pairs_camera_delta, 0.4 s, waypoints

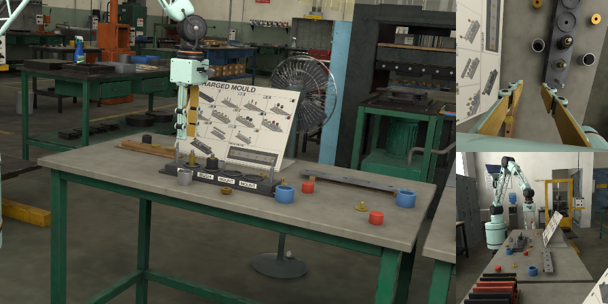R -138 -71 1820, -6 97 22, -44 17 -88, 54. Base. Camera 481, 8 -97 -23

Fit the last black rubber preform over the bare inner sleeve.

position x=-53 y=-16 z=+80 rotation rx=+0.6 ry=-0.4 rz=+0.7 grip=+1
